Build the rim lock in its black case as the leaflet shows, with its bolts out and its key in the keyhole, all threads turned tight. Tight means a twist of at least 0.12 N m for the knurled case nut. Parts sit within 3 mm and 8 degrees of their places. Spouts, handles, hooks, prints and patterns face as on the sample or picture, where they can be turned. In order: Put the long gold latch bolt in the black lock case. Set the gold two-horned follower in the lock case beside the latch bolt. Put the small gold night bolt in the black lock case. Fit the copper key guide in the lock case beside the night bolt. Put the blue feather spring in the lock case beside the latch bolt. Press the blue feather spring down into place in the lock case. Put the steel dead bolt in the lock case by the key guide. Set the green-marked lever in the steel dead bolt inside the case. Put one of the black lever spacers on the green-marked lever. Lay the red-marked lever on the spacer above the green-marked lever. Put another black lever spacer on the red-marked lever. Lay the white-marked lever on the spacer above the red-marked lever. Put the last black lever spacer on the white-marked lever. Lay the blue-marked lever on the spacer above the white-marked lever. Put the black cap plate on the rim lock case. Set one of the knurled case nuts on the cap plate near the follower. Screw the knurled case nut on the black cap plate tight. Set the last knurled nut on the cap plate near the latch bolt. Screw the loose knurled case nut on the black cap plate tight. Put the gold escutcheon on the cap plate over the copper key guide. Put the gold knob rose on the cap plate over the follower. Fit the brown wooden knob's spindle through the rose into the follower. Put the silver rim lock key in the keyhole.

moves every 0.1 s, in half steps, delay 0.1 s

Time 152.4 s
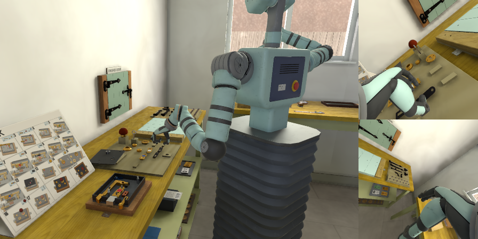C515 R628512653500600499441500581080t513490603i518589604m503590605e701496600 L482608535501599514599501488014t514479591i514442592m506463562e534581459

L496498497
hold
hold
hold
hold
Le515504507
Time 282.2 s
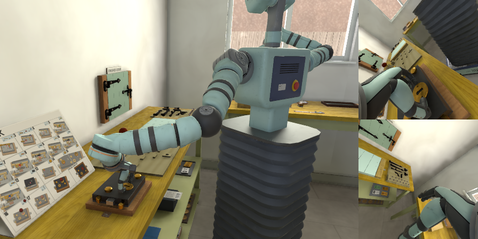C515 R628512652500600500441500581080t513490603i518589604m503590605e701496600 L461604429500600502478502402023t514485591i514437591m506462552e521545420

hold
hold
L500498500
L500498500501500496500
L498498502499502492500
L495498503498506489500
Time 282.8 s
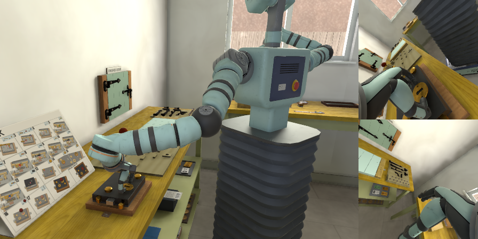C515 R628512652500600500441500581080t513490603i518589604m503590605e701496600 L461604429501600502478502402023t514485591i514437591m506462552e520544420

L495498503496508487500
L498498502497504491500
L498502502499502496500
L500506500
L502506500
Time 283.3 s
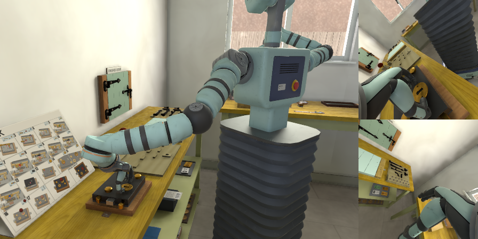C515 R628512652500600499441500581080t513490603i518589604m503590605e701496600 L460605429510600500474502403023t514485591i514437591m506462552e514543423

L502504500
hold
hold
hold
hold
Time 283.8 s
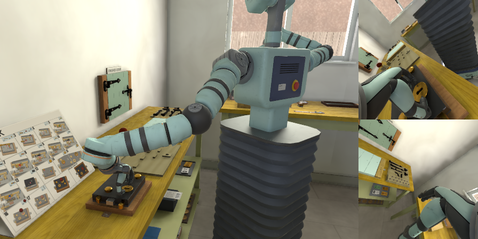C515 R628512652500600499441500581080t513490603i518589604m503590605e701496600 L460606429510600500474502403023t514485591i514437591m506462552e514544423

Lt499498499i500503499
Lt500501500i500501500
Li500499500
Lt500502500i500498500
Lt500503500i500497500
L500498502t498504500i499496500m500501504
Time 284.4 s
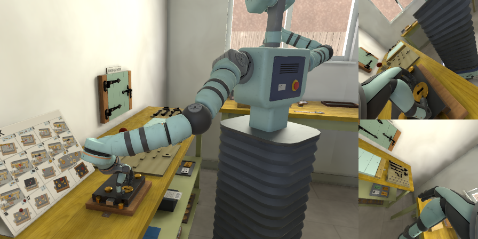C515 R628512652500600500441500581080t513490603i518589604m503590605e701496600 L460606429510600500474502403024t514486591i513436591m506462552e514544423

Lt499503500m500502506
Lm500501507
Li500499500m500501506
Lm500500504
hold
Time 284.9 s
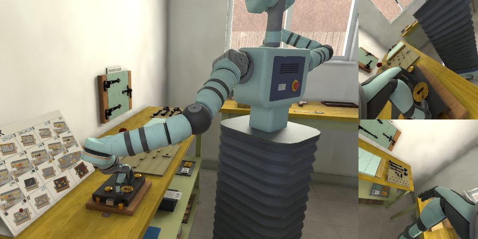C515 R628512652500600500441500581080t513490603i518589604m503590605e701496600 L460606429510600500474502403029t513489591i513432591m506464559e514544423

Lm500500502
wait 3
L500498502
hold
hold
L498484512500498500500t500501500i500498500
L496474526500496500500
L491474553500490502500
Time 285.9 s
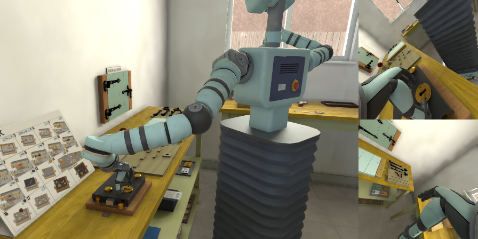C515 R628512652500600500441500581080t513490603i518589604m503590605e701496600 L460605431510600500475502403030t513490591i513431591m506464563e514543423

L486478581502482502500t500501500
L481482598502476502500
L480488606502470502500
L479490610502466502500e512532514
L479492610502464502500e509536520
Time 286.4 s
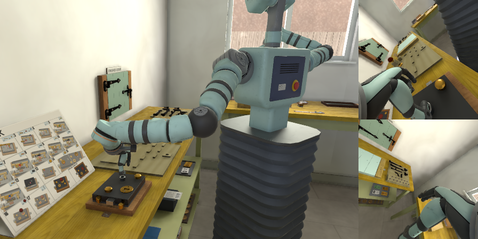C515 R628512652500600500441500581080t513490603i518589604m503590605e701496600 L455601455508600501496501400031t513491591i513430591m506464563e518546422

L479494610503460505500
L479496610503458505500
L479498610501458504500
L480498608501458504500
L477500610501458504500e485538542
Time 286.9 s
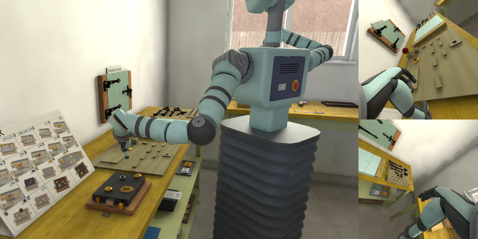C515 R628512652500600500441500581080t513490603i518589604m503590605e701496600 L450600485504600503533502406031t513491591i513430591m506464563e518554428

L477502610499458504500e481544556
L479504610499460504500e477544565
L479506610499462504500e475544575
L479508610499464504500e475546589
L480510608499466504500e478544598
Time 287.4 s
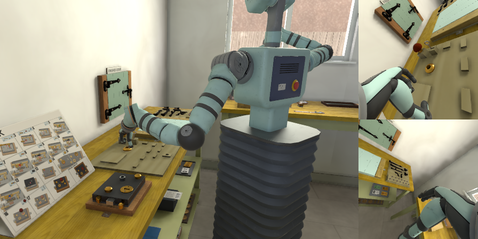C515 R628512652500600499441500581080t513490603i518589604m503590605e701496600 L444602515500600503565502424031t513491591i513430591m506464563e512565444

L481516602499472504500e483538599
L483522588500480502500
L488524557500488502500
L495524528500494502500
L499514508
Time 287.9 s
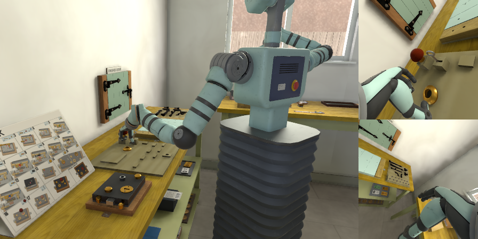C515 R628512653500600499441501581080t513490603i518589604m503590605e701496600 L440608537498600502579503438031t513491591i513430591m506464563e508573466

hold
hold
hold
hold
L500498500
L500506500
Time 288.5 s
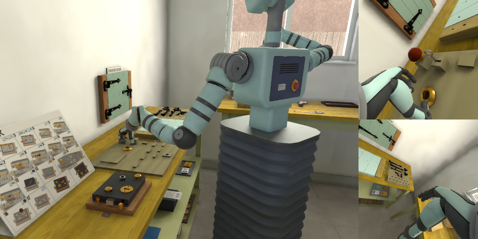C515 R628512653500600499441500581080t513490603i518589604m503590605e701496600 L440609537497600502579503439031t513491591i513430591m506464563e508574468

L500518498
L500526498
L500528498
L500522498
hold
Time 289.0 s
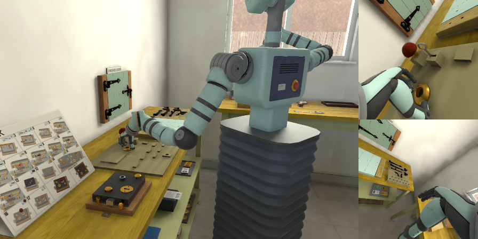C515 R628512653500600499441500581080t513490603i518589604m503590605e701496600 L440616538498600502579503439031t513491591i513430591m506464563e509575469

hold
L500500498
hold
Lt501495500i501505500
L500498498
Li500505500
Lt500496500i500505500
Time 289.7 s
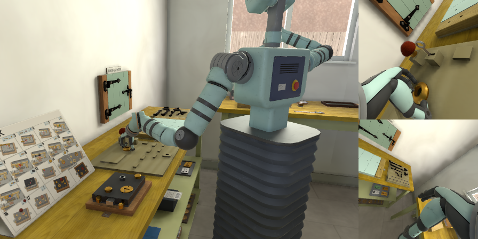C515 R628512653500600499441500581080t513490603i518589604m503590605e701496600 L440616537498600502579503439027t513488591i514433591m506464563e510575469

Lt500499500i500505500
Li500502500
Lt500497499i500503499m500500498
Li500504499
Lt500495499m500500497
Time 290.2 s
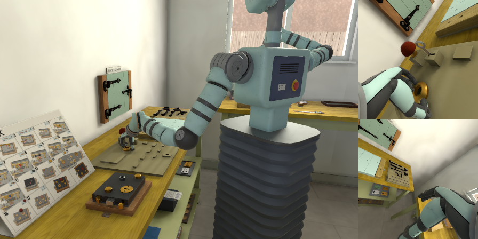C515 R628512653500600499441500581080t513490603i518589604m503590605e701496600 L440616538497600502579503439024t513487591i513437592m506464562e510575469

hold
Lm500500498
L501498496
hold
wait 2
L498488498
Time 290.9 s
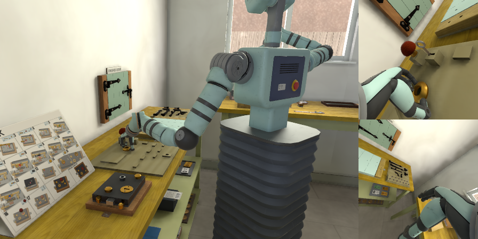C515 R628512653500600499441500581080t513490603i518589604m503590605e701496600 L440616537497600502579504439023t513486591i513437591m506464559e510575468

L499476496
L503462482t501495499i501505499
L506448464500498500500i501506498m500499499
L510448439500496500500t501495499i501505499m500499498
L512454417500496500500t501495499i501505499
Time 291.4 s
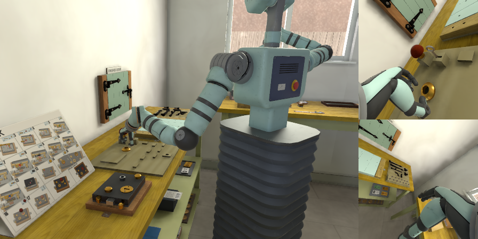C515 R628512653500600499441501581080t513490603i518589604m503590605e701496600 L441607532497600502580504440017t514482590i514442590m506463558e510574464

L511468425t500498501i500503502m500500505
L506486463t500498501i500503502
L502496490t500498501i500503501
Lt501497500i501505500
Lt501496500i501505500
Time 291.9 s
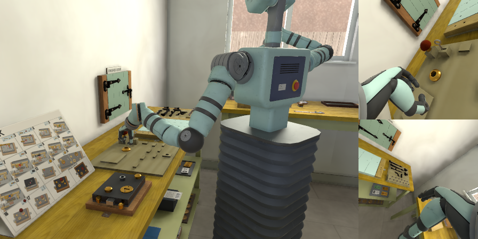C515 R628512652500600499441500581080t513490603i518589604m503590605e701496600 L443602519497600502580504441010t514477591i515447592m506463563e513571453

Lt500496500i500505500
L500498500i500505500
Lt500497500i500505500
L500498498t500497500i501505500
Lt500497500i501505500
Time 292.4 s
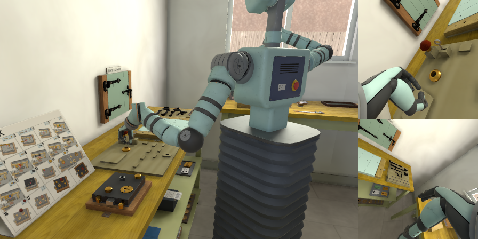C515 R628512652500600499441500581080t513490603i518589604m503590605e701496600 L443602520497600502580504441002t515472591i516454592m506463563e513571453

Lt500496500
Lt500499500i499494500
L499500508t500506500i498487500
L496504522t499513501i497482500
L491510541t499517500i498482499
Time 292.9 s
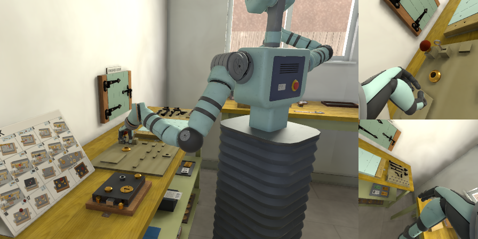C515 R628512652500600499441500581080t513490603i518589604m503590605e701496600 L442603521497600502580503441004t515472591i515449592m506463563e512571454

L487518555498502498500t498516500i498484499
L486526557
L489530551498502498500
L493528531
L498522510500502500500t500501500
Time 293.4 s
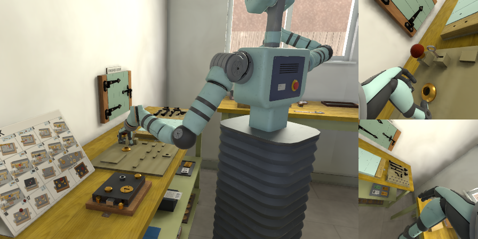C515 R628512653500600499441501581080t513490603i518589604m503590605e701496600 L439610535499600501580501439031t513490591i513431591m506463563e508573466

L502512500
L501502496
hold
hold
L500506500
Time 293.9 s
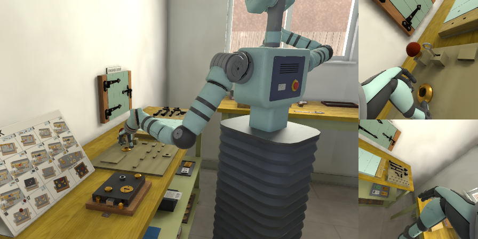C515 R628512652500600499441500581080t513490603i518589604m503590605e701496600 L439612535499600501579501439031t513490591i513430591m506463563e508573467

L500514500
L500516498
L500514498
hold
L502500498
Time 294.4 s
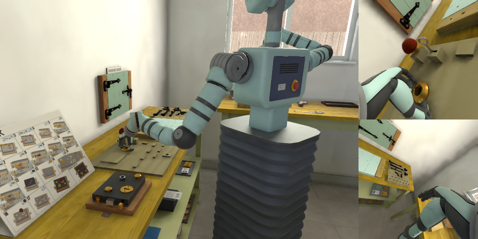C515 R628512653500600499441500581080t513490603i518589604m503590605e701496600 L439616536499600501579501439031t512491591i513430591m506463563e508574468

hold
hold
Lt501499499i501503500
Lt501496499i501505500
Lt501496500
Lt501495500i500505500
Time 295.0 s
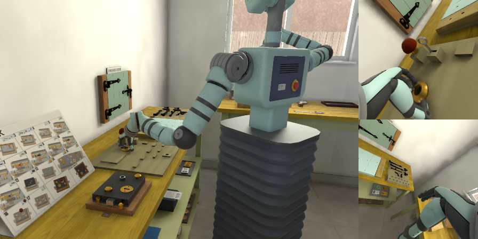C515 R628512653500600499441500581080t513490603i518589604m503590605e701496600 L439616536499600501579501439027t513488590i514434591m506463563e508574468

Li500505500
Lt500501500i500501500
Lt500497499i501503499m500500498
Lm500500497
L500500498t500496499i500504499
Lm500500498
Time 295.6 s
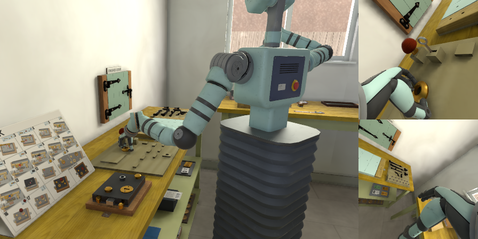C515 R628512653500600499441500581080t513490603i518589604m503590605e701496600 L439616536499600501579501439024t513486590i514436591m506463561e508574468

Lm500500498
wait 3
L498498498
L498496498
L500494500
L500490500
L500488500
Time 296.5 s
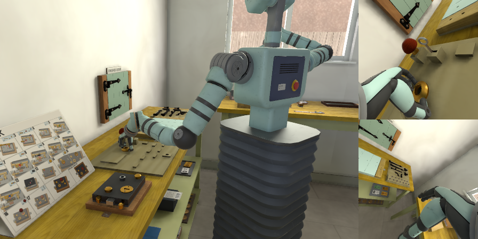C515 R628512653500600499441500581080t513490603i518589604m503590605e701496600 L439616536499600501579501439023t513486590i513436591m506463558e508574468

L500486498t500496499i501505499m500500499
L500484498
L500486498t500494499i501507498m500500498
L500490498
Lt500493499i501508498
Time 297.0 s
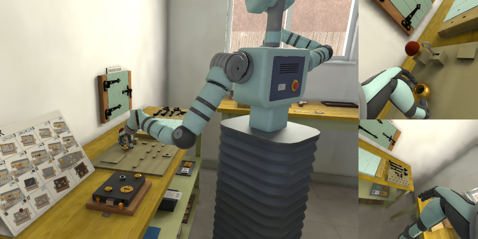C515 R628512653500600499441500581080t513490603i518589604m503590605e701496600 L439613536499600501579501439023t513485591i514437591m506463557e508573467

Lt500492498i501509498m500500499
Lt501491498i501508498m500500498
Lt501493499i501506499
Lt501494499i501505499
Lt501503502i500500503m500501507
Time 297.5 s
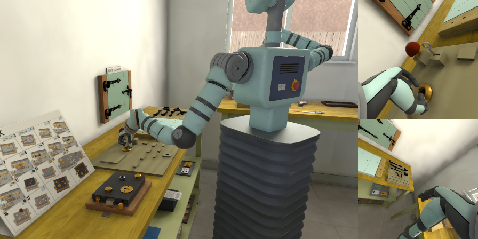C515 R628512653500600499441500581080t513490603i518589604m503590605e701496600 L439613536499600501579501439008t514475589i515447589m506463555e508573467

Lt501501502i500502503
Lt501500502
Lt500497500i500504500
Lt500496500i501505500
Lt500496500i501505500
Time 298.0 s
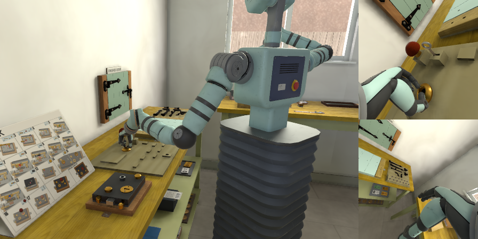C515 R628512653500600499441500581080t513490603i518589604m503590605e701496600 L439613536499600501579501439005t515474591i515450592m506464562e508573467

Li501505500
Lt500497500i500505500
Lt500496500
Lt500502500i499492500
L500496498500506500500t499509500i498486500
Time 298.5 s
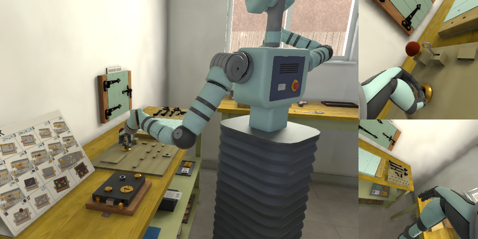C515 R628512653500600499441500581080t513490603i518589604m503590605e701496600 L439613536499600501579501439000t515470591i516457592m506464562e508573467

L500496498500512500500t499515500i498481500
L500498500500514500500t498518501i497481500
L502498500500514500500t498513501i498486499
L500496498502514500500t498509500
L500496498502514500500
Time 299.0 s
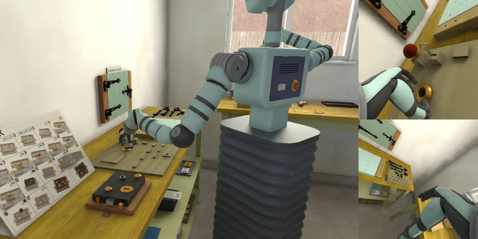C515 R628512653500600499441500581080t513490603i518589604m503590605e701496600 L439613536499600501572501430027t513488592i513432592m506464562e506572466

L502496498500514500500t499502499i500499500
L502496498500512500500t500501499
L500496498500512500500
L500496498500514500500
L500496500500514500500
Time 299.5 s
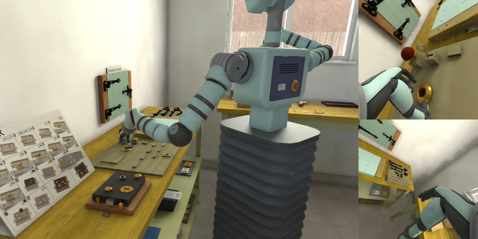C515 R628512653500600499441500581080t513490603i518589604m503590605e701496600 L439612536499600501562501422031t512491591i513431591m506464562e504570464

L502496500502514500500
L502496498502514498500
L500496498500512500500
L500498498500506500500
L500498498
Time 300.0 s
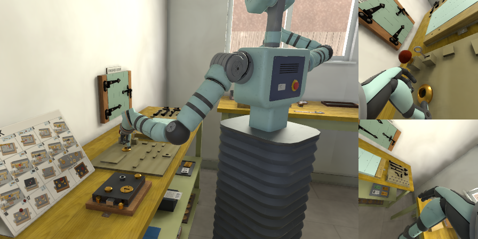C515 R628512653500600499441500581080t513490603i518589604m503590605e701496600 L439612536499600501552502415031t512491591i513431591m506464562e501567462

hold
hold
L502506500
L502514500
L500516498
L500512498
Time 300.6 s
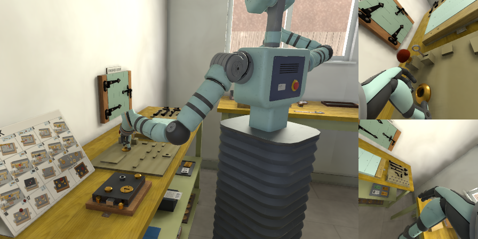C515 R628512653500600499441500581080t513490603i518589604m503590605e701496600 L440614536499600502552502415031t512491591i513431591m506464562e502568463

L500506498
hold
hold
Lt501495500i501505500
hold
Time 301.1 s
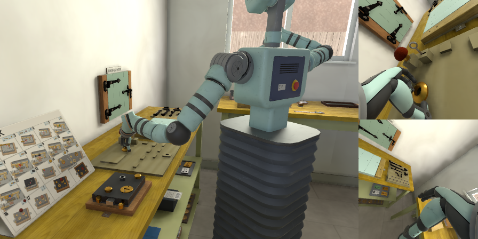C515 R628512653500600499441500581080t513490603i518589604m503590605e701496600 L440616536499600502552502415031t512491591i513431591m506464562e502568463

hold
Lt500496500i500505500
Lt500496500i500505500
Lt500501500i500501500
Lt500498499i500502499m500500499
Li500503499m500500498
Lt501496499i501504499m500500497
Lt501496499
Lm500500497
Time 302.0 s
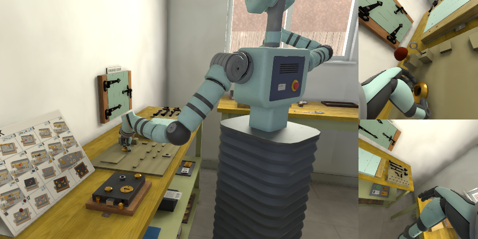C515 R628512653500600499441500581080t513490603i518589604m503590605e701496600 L440616536499600502552502415023t513486590i514437591m506464560e502568463

Li500504499
Lm500500498
L500496498
L500492500
L501486494t499496499i501505499m500499499
L500482486
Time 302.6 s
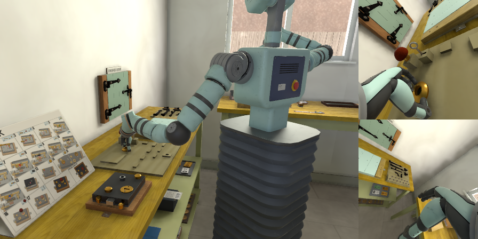C515 R628512653500600499441500581080t513490603i518589604m503590605e701496600 L440616536499600502552502415023t514485590i513436591m506464557e502568463

L501484472t499495499i501506498m500500498
L503488458
L503492446m500500498
L502494441
L503498448
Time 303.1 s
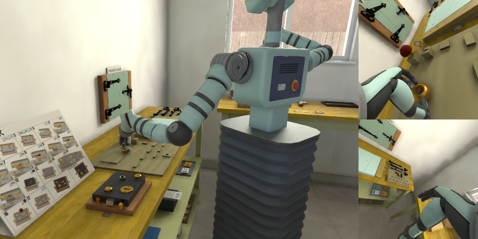C515 R628512653500600499441501581080t513490603i518589604m503590605e701496600 L440613527499600502552502415023t513485591i514437591m506463555e503566455

L501500458m500499499
L500500474
L502502488
hold
L500500500
